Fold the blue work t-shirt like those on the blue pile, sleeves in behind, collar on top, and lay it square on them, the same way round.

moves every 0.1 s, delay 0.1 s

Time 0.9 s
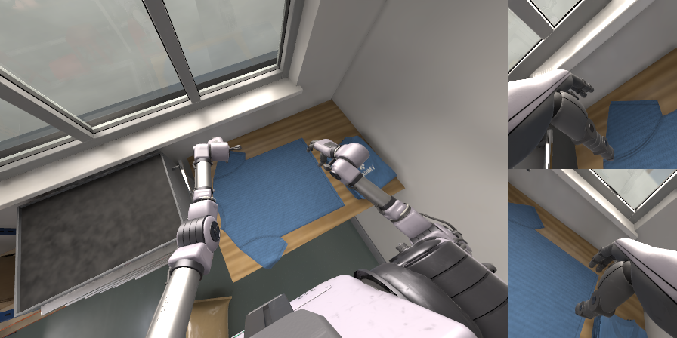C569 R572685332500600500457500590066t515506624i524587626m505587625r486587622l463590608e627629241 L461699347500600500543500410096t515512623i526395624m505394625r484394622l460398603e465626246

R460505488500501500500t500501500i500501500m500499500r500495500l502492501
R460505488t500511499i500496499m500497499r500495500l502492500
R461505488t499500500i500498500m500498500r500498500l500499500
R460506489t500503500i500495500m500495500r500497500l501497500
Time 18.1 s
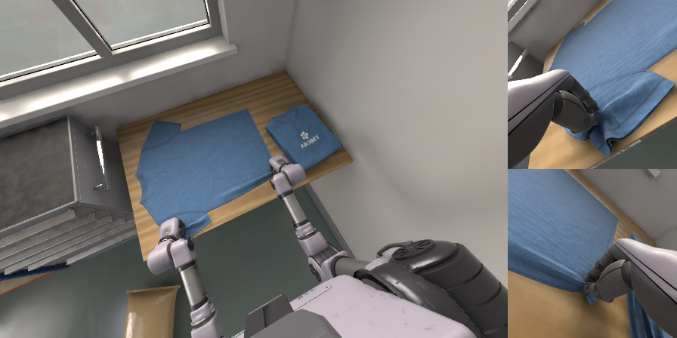C569 R527707324499600501460499591000t514537625i521549625m505550626r489547622l472549610e560655224 L421706254499600501540501408000t513462624i521449626m505449625r489453622l472452609e476653166

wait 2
R500502499499501499500 L501499498499499499500
R500500499498501499500 L500493499
R500496500 L499484502
R500491501 L498476504
R499489503 L496471508
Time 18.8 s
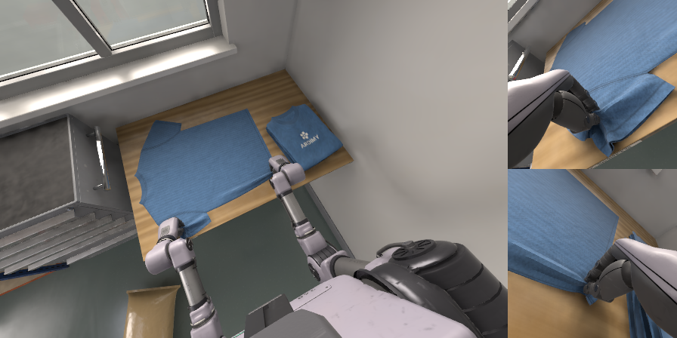C569 R527706324500600500460500592000t514537625i521549625m505550626r489547622l472549610e559655225 L421703254500600500541500409000t513462624i521449626m505449625r489453622l472452609e476653167

R498488505 L494471513
R497488507 L492472517
R496489509 L492474519
R496490509 L490475522
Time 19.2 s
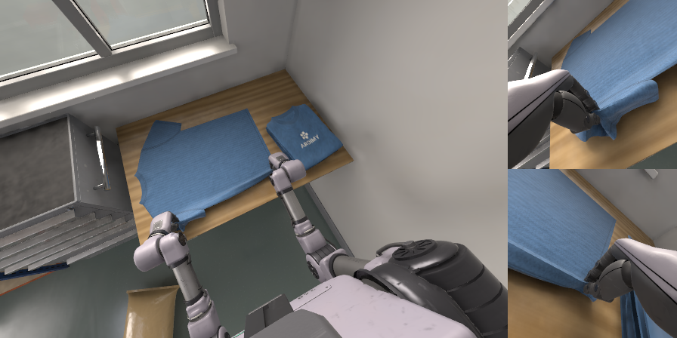C569 R526701326500600500460500592000t514537625i521549625m505550626r489547622l472549610e558655227 L418691259500600500541500409000t513462624i521449626m505449625r489453622l472452609e474655173

R496490510 L489477525
R496492511 L488480528
R495493512 L488484529
R495494512 L487487530
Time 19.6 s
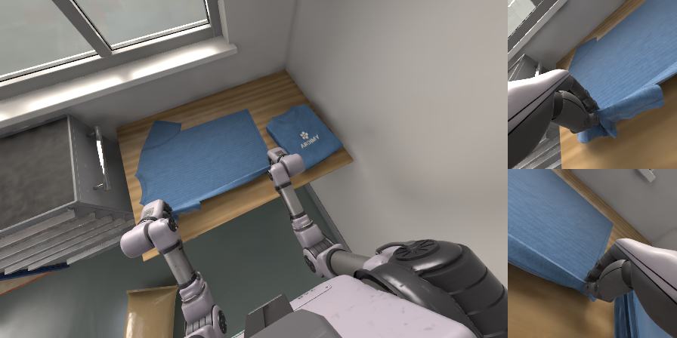C569 R524697330500600500460500592000t514537625i521549625m505550626r489547622l472549610e556655231 L414681270500600500541499409000t513462624i521449626m505449625r489453622l472452609e468655186

R495496512 L487490529
R496498509 L491495521
R498499505 L494497513
L498499505
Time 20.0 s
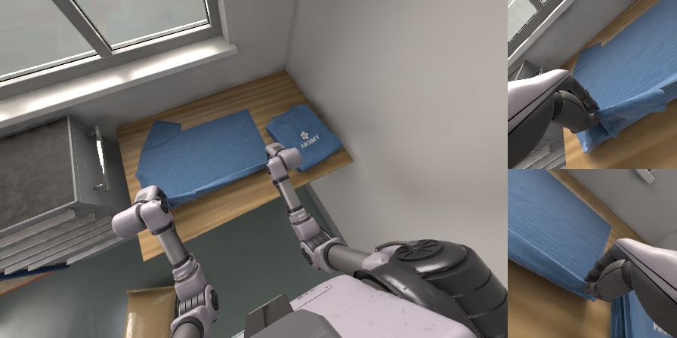C568 R522695335500600500460500592000t514537625i521549625m505550626r489547622l472549610e554655236 L409677281501600499540499409000t513462624i521449626m505449625r489453622l472452609e462654198

L499500501
R500500500
hold
hold
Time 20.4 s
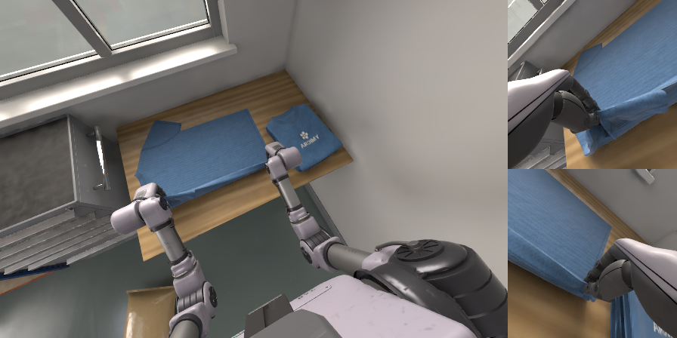C569 R522695335500600500460500592000t514537625i521549625m505550626r489547622l472549610e554655237 L408676283500600500540499409000t513462624i521449626m505449625r489453622l472452609e462654199

hold
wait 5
R499498502 L499498505
R498497505500499500500 L497497511
R497497510498499499500 L493497520498500499500
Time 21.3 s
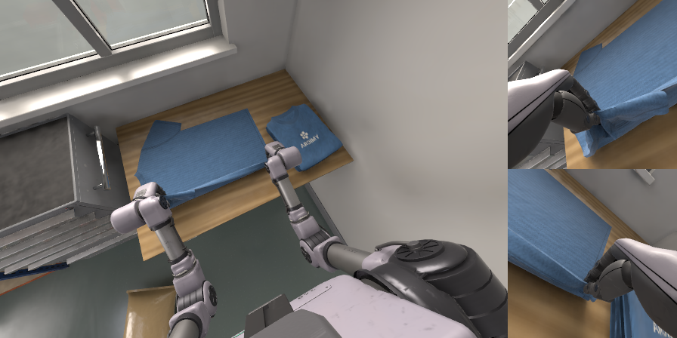C569 R521694336500600500460501592000t514537625i521549625m505550626r489547622l472549610e554654237 L408676284500600500540499409000t513462624i521449626m505449625r489453622l472452609e461653200

R496498512495500498500 L489500526494500498500
R494500514492500497500 L486502531492500497500
R493501515491500496500 L485506533491500496500
R494503514491500496500 L486509532491500496500
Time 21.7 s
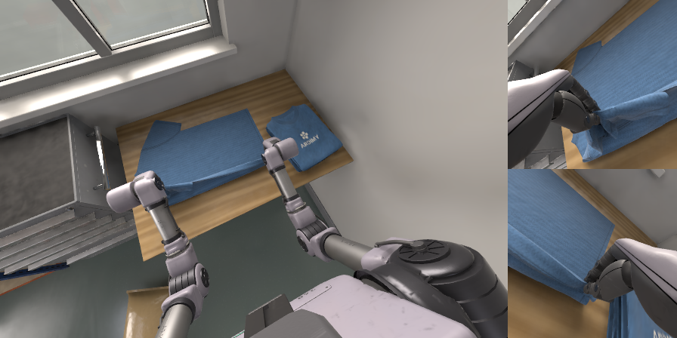C569 R519694340504600491460510591000t514537625i521550625m505550626r489547622l472549610e552653245 L403677295504599490540490409000t513462624i521449626m505449625r489453622l472452609e455649212

R494504512491500496500 L487513530492500497500
R495506512492500496500 L488516528493500497500
R495507511493500497500 L488520527493500497500
R496508510494500497500 L489522524494500497500
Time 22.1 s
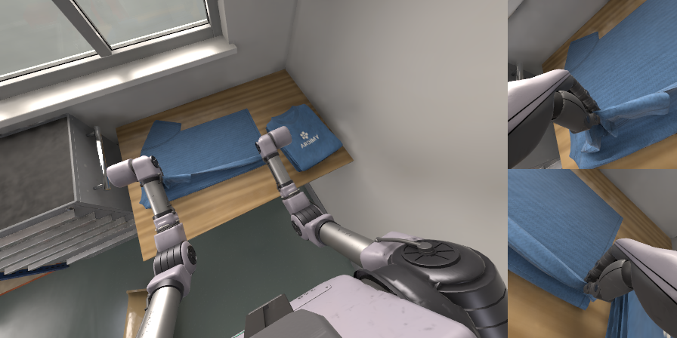C569 R517696345510597478461524589000t514537625i521550625m505550626r489547622l472549610e547649257 L398683308510597478539476411000t513462624i521449626m505449625r489453622l472452609e447640228

R497509509494500497500 L491525520495500498500
R497510507495500498500 L493528516496500499500
R498510506497500499500 L495528514497500499500
R499510503498500499500 L497527509498500499500
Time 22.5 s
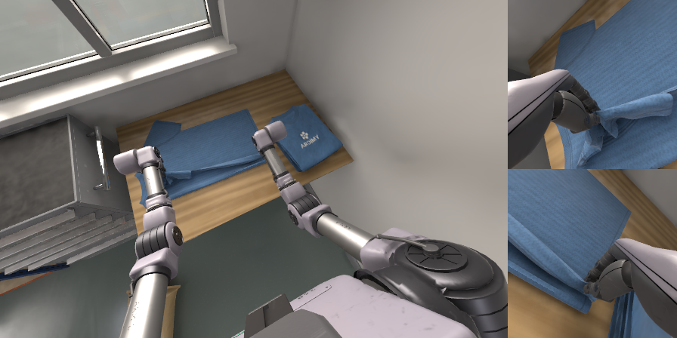C569 R516700349513595471462532587000t514537625i521550625m505550626r489547622l472549610e544645265 L394693316513595470538468413000t513462624i521449626m505449625r489453622l472452609e440626241

R499509502498500499500 L498520504499500500500
R499505501 L499511500
hold
hold
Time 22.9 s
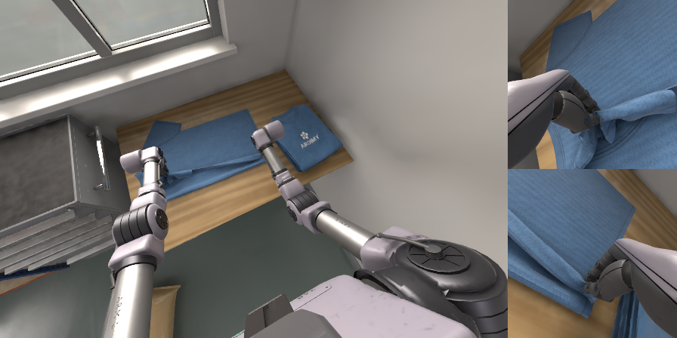C568 R515703349514594469462534586000t514537625i521550625m505550626r489547622l472549610e543644268 L393700318514594469538466414000t513462624i521449626m505449625r489453622l472452609e435611251

L501501499
hold
hold
R500501499501500501500 L500501500501500500500
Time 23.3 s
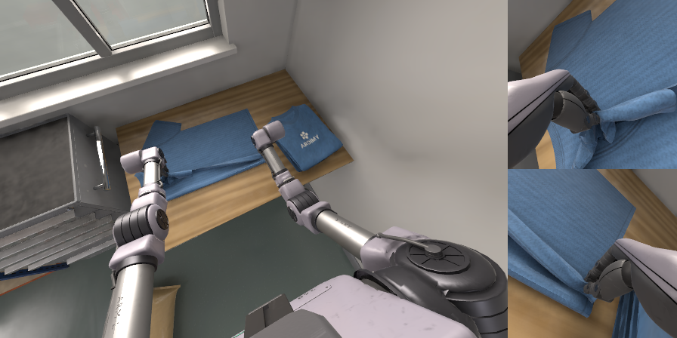C569 R516703349514594469462534586000t514537625i521550625m505550626r489547622l472549610e543644268 L393700317514594469538466414000t513462624i521449626m505449625r489453622l472452609e435611251

R501501498503500501500 L501502498502500501500
R503501495505500502500 L502504495504500502500
R503501493506500502500 L503504493506500502500
R503502493506500503500 L503504493507500503500
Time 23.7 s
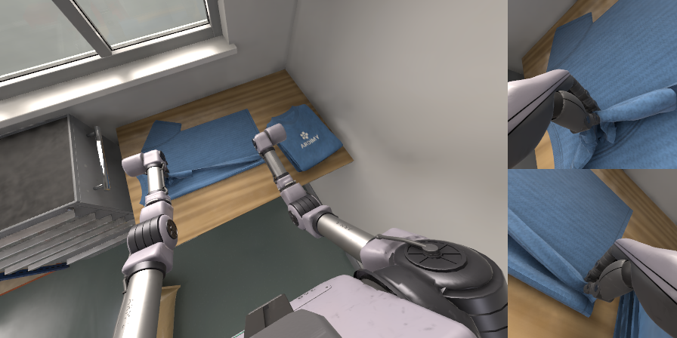C569 R516703348512596474461529588000t514537625i521550625m505550626r489547622l472549610e544646264 L394701317512596473538471412000t513462624i521449626m505449625r489453622l472452609e438621245

R503502494507500503500 L502504494507500503500
R504502493507500503500 L503505494506500503500
R503501493506500503500 L502504494506500503500
R502501495505500502500 L502503495505500502500
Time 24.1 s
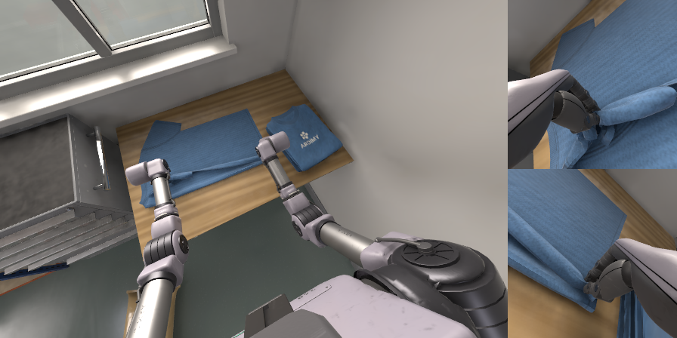C569 R517704346507598484460518590000t514537625i521550625m505550626r489547622l472549610e548649257 L395703314507598483539481410000t513462624i521449626m505449625r489453622l472452609e442633236

R502501497503500501500 L501502497503500501500
R501501498 L500501499
hold
hold
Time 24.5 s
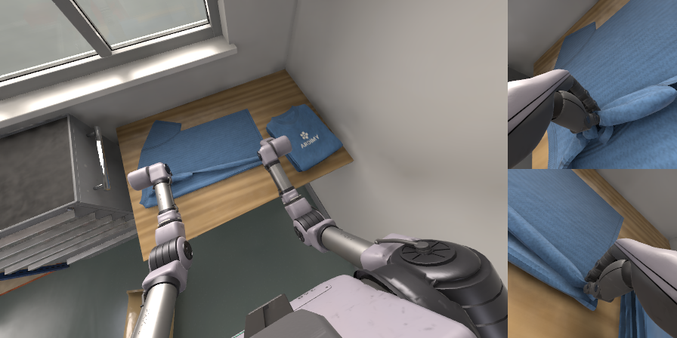C569 R518704345506599487460514591000t514537625i521550625m505550626r489547622l472549610e549651253 L395703313506599487540486409000t513461624i521449626m505448625r489453622l472452609e444637231

hold
R501499499501500501500 L501496499501500501500
R501496498502500501500 L501490497503500501500
R502494496504500501500 L503481493504500501500
R502491495505500502500 L504473489505500502500
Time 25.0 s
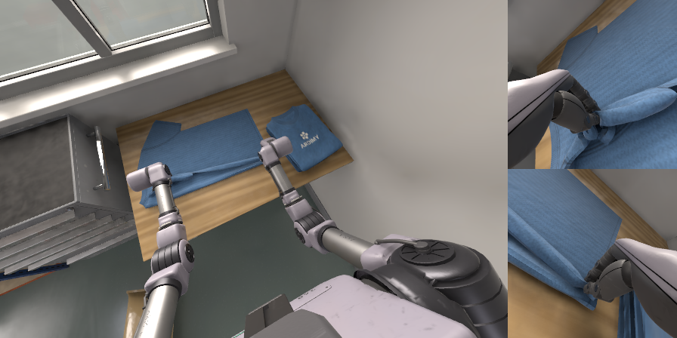C569 R518703344505599489460512591000t514537625i521550625m505550626r489547622l472549610e550651251 L395700313505599490540489409000t513461624i521449626m505448625r489453622l472452609e445638230

R503489493506500503500 L506470486506500503500
R504490492506500503500 L508471484506500503500
R504491491505500502500 L509472481505500502500
R504492491503500501500 L509476479503500501500
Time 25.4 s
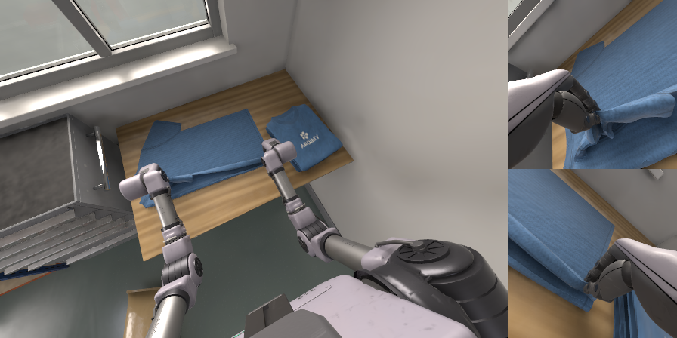C569 R519699342501600498460502592000t514538625i521550625m505550626r489547622l472549610e552653245 L398687307500600499540499408000t513461624i521449626m505448625r489453622l472452609e451645220

R504493490 L509479477
R505494488 L511481474
R505495488 L512484472
R505496489 L512487473
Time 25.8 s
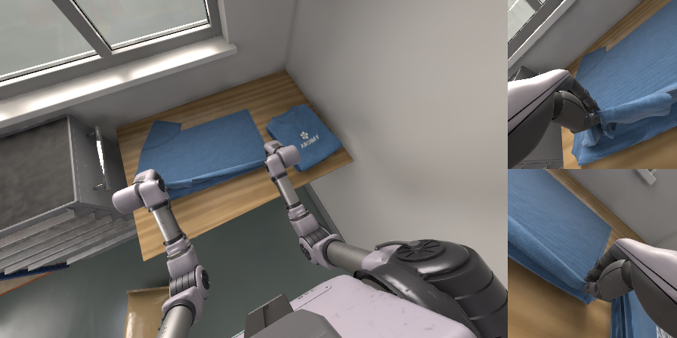C569 R521696337500600500460500592000t514538625i521550625m505550626r489547622l472549610e554654239 L402678296499600501540501408000t513461624i521449626m505448625r489453622l472452609e456650211

R504498492 L509492480
R502499495 L506496488
L502499496
R499500501 L499501503
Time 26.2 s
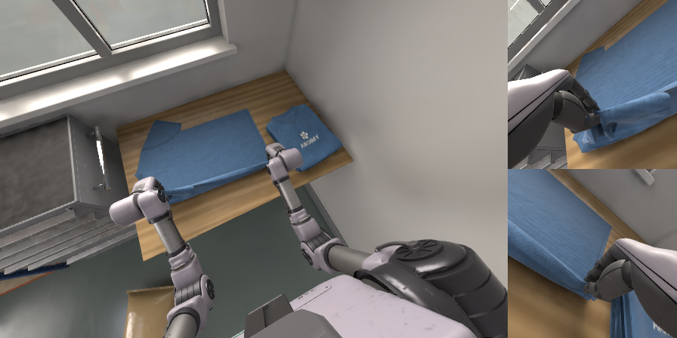C569 R522695334500600500460500592000t514538625i521550625m505550626r489547622l472549610e555655235 L406675288500600501540501408000t513461624i521449626m505448625r489453622l472452609e459652204

R499501504 L496504509
R498502506 L494507514
R498503507 L492511517
R497504507 L491513519
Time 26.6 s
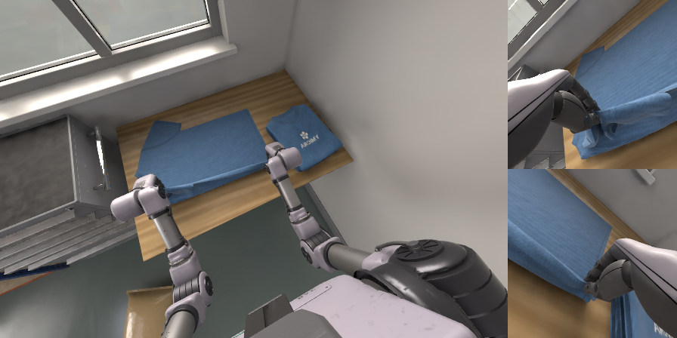C569 R522695335500600500460500592000t514538625i521550625m505550626r489547622l472549610e555655237 L404678293500600500540500408000t513461624i521449626m505448625r489453622l472452609e458652207

R497505507 L492515520
R497506507 L492517520
R497506507 L492518519
R497506506 L492520517
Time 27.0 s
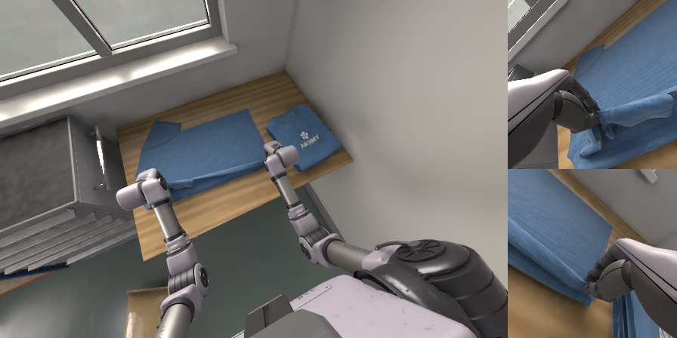C569 R520698338500600500460500592000t514538625i521550625m505550626r489547622l472549610e554654240 L400685301500600500540500408000t513461624i521449626m505448625r489453622l472452609e455649213

R498506506 L493520516
R498507505 L494522515
R498508505 L494523514
R498507504 L494522512
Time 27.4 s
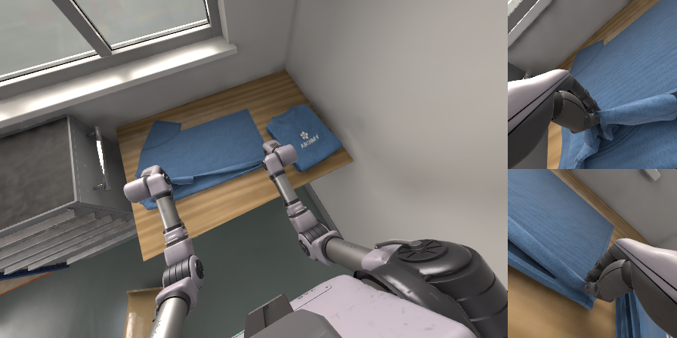C569 R519701341500600500460500592000t514538625i521550625m505550626r489547622l472549610e553654242 L397694308500600500540500408000t513461624i521449626m505448625r489453622l472452609e451646218

R498506504 L495520509
R499505503 L497516507
R500504501 L498512505
R500503500 L499507503
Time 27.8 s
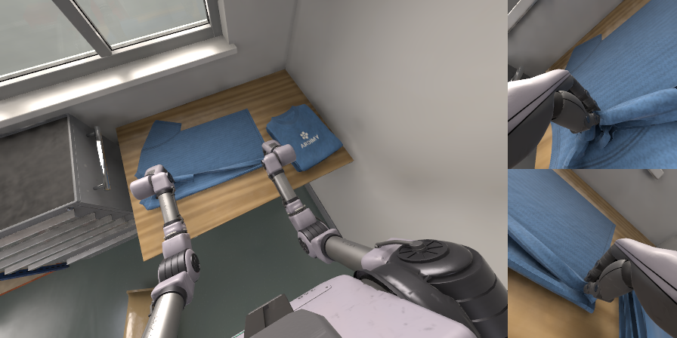C569 R519703342500600500460500592000t514538625i521550625m505550626r489547622l472549610e553654244 L395702312500600500540500408000t513461624i521449626m505448625r489453622l472452609e449643223

L499503501
L500501500
R500500500
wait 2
R499500502500500501500t505534483i498481491m500491495r500502500l500502500 L499500501t506467484i499518492m500508496r500498500l499498500
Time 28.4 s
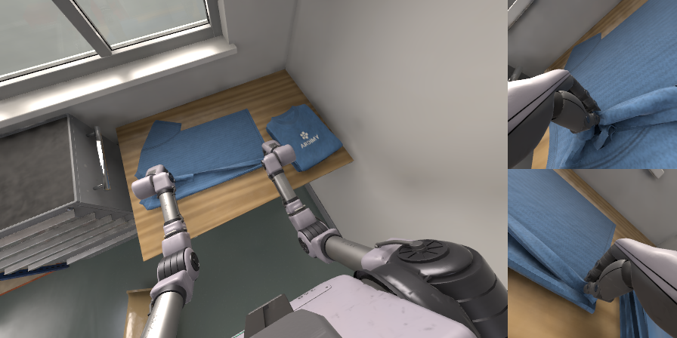C569 R519704342500600500460500592000t514538625i521550625m505550626r489547622l472549610e553653244 L395703313500600500540500408000t513461624i521449626m505448625r489453622l472452609e448643224

R498500504t502514494i500499498m500505498r499511501l497513502 L498500503t504488494i500500498m500495499r499489501l497487502
R498500505501500500500t501488500i502517501m500518501r498522502l495523501 L497499505t502513500i502484501m500485500r498478502l495478501
R498500505t501478501i502525500m500520500r497528501l496521500 L497499505t502523501i502476500m500481500r498474500l495476500
R498500504t501475500i503526499m500515499r498518499l497513499 L498500505t501527501i502477499m500485500r498481499l497485499
